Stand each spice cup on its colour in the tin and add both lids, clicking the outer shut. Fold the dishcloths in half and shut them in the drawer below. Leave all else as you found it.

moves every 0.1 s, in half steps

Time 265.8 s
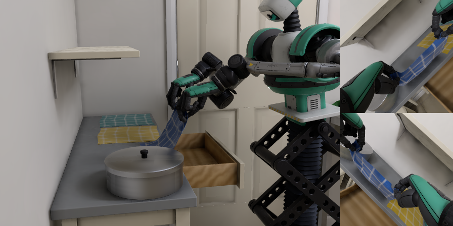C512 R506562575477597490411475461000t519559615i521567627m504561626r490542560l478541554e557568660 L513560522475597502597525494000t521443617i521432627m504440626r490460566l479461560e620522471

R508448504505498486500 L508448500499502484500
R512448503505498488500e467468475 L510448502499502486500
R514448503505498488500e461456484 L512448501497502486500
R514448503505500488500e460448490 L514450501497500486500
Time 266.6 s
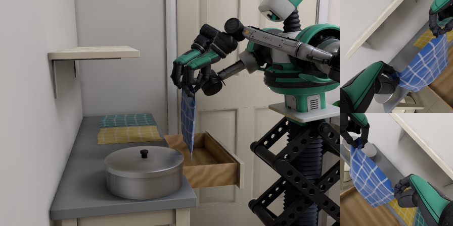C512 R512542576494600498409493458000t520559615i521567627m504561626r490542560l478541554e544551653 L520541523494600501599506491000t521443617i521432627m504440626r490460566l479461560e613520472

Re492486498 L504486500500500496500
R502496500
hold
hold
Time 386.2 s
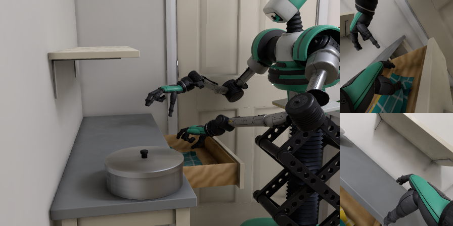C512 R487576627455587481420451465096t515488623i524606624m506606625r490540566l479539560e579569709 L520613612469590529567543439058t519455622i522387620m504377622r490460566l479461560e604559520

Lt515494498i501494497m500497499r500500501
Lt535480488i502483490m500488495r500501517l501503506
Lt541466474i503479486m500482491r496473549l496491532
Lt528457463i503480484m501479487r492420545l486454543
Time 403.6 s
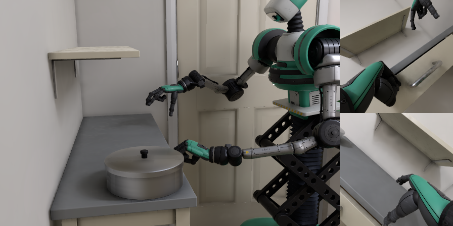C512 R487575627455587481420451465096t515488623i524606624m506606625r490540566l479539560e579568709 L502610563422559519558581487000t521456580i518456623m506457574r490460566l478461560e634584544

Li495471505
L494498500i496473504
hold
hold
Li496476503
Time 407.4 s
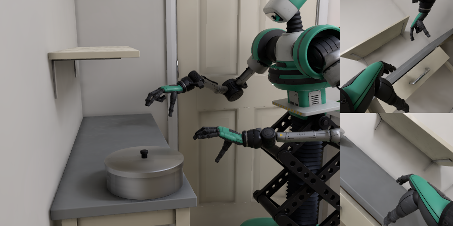C512 R487576627455587481420451465096t515488623i524606624m506606625r490540566l479539560e579568709 L532599563427566517564575485096t515512623i520396625m504394625r488393622l473399604e663573533

hold
hold
hold
hold
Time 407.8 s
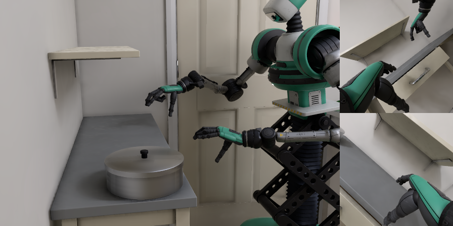C512 R487576627455587481420451465096t515488623i524606624m506606625r490540566l479539560e579568709 L532599563427566517564575485096t515512623i520396625m504394625r488393622l473399604e663573533

done
